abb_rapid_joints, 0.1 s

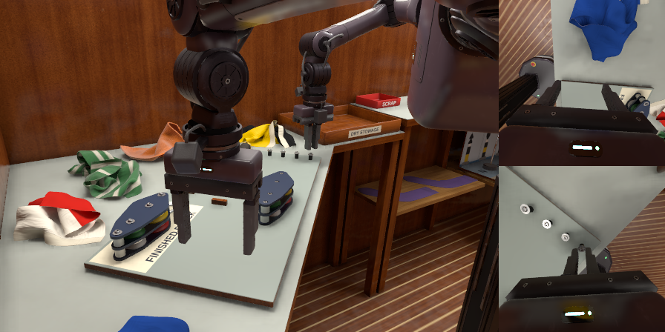R joints 106 77 -126 122 -70 -8 0, 351 -328 62, 0 0 -100, -73 -69 0, 13. L joints 122 76 -126 120 -82 4 42, 385 346 147, 0 0 -100, 100 1 0, 79. Torso joints 731. Base. Camera 223 736 416, 27 -89 -37, -96 -29 0
T_ROB_R: MoveAbsJ [105.8,76.9,-126.0,122.4,-70.4,-7.8,-0.4], vmax, fine, tool0;
T_ROB_R: g_MoveTo 13.5;
T_ROB_L: MoveAbsJ [122.4,76.1,-126.3,119.6,-82.0,4.0,41.9], vmax, fine, tool0;
T_ROB_L: g_MoveTo 79.2;
Set_torso [730.6];
Set_base [0.0,0.0,0.0];

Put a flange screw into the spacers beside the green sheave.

T_ROB_R: MoveAbsJ [105.5,76.7,-126.1,122.1,-70.0,-8.0,-0.5], vmax, fine, tool0;
Set_base [-0.1,0.0,0.0];
